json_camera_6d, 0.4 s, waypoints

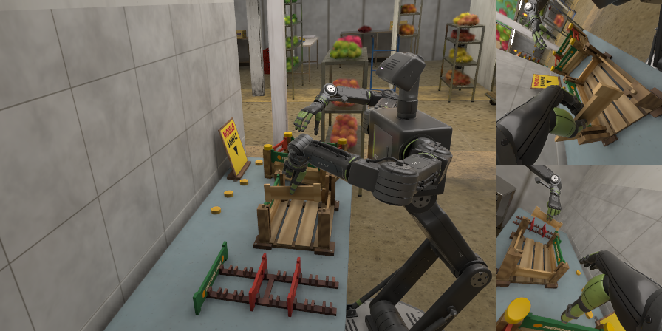R 270 -153 1686, -21 97 8, -66 -8 -75, 96, tips 15 -12 123, 21 106 124, 4 106 125, -13 107 122, -28 104 102. L 149 79 1275, -24 86 46, -26 40 -88, 4, tips 16 -36 125, 25 -55 126, 7 -54 126, -10 -43 56, -22 -41 51. Base. Camera 804, -7 -92 -39
{"right": {"position": [0.270, -0.153, 1.686], "rotation": [0.724, 0.214, -0.655, -0.656, -0.079, -0.751], "gripper": 0.096, "thumb": [0.015, -0.012, 0.123], "index": [0.021, 0.106, 0.124], "middle": [0.004, 0.106, 0.125], "ring": [-0.013, 0.107, 0.122], "little": [-0.028, 0.104, 0.102]}, "left": {"position": [0.149, 0.079, 1.275], "rotation": [0.936, 0.329, -0.127, -0.259, 0.396, -0.881], "gripper": 0.004, "thumb": [0.016, -0.036, 0.125], "index": [0.025, -0.055, 0.126], "middle": [0.007, -0.054, 0.126], "ring": [-0.010, -0.043, 0.056], "little": [-0.022, -0.041, 0.051]}, "base": [0.000, 0.000, 0.000]}

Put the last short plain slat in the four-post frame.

{"right": {"position": [0.270, -0.153, 1.686], "rotation": [0.725, 0.216, -0.655, -0.655, -0.080, -0.751], "gripper": 0.096, "thumb": [0.015, -0.012, 0.123], "index": [0.021, 0.106, 0.124], "middle": [0.004, 0.106, 0.125], "ring": [-0.013, 0.107, 0.122], "little": [-0.028, 0.104, 0.102]}, "left": {"position": [0.154, 0.095, 1.282], "rotation": [0.876, 0.467, -0.120, -0.328, 0.395, -0.858], "gripper": 0.000, "thumb": [0.016, -0.053, 0.119], "index": [0.022, -0.047, 0.122], "middle": [0.005, -0.045, 0.121], "ring": [-0.010, -0.043, 0.056], "little": [-0.021, -0.041, 0.051]}, "base": [0.000, 0.000, 0.000]}
